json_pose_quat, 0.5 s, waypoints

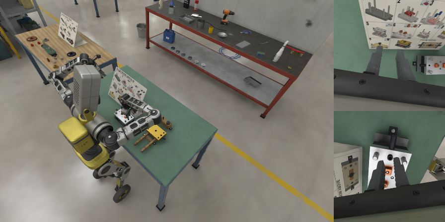R 326 -4 979, 0 0 -100, -92 -39 0, 18. L 389 358 1170, 49 -10 -87, -21 -98 0, 28. Base. Camera -159 -758 2108, 51 39 -77, 67 -74 7
{"right": {"position": [0.326, -0.004, 0.979], "rotation": [0.001, -0.833, 0.553, 0.002], "gripper": 0.018}, "left": {"position": [0.389, 0.358, 1.170], "rotation": [0.026, 0.960, -0.101, 0.258], "gripper": 0.028}, "base": [0.000, 0.000, 0.000]}

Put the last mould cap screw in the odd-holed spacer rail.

{"right": {"position": [0.398, -0.064, 0.998], "rotation": [0.002, -0.959, 0.283, 0.002], "gripper": 0.028}}
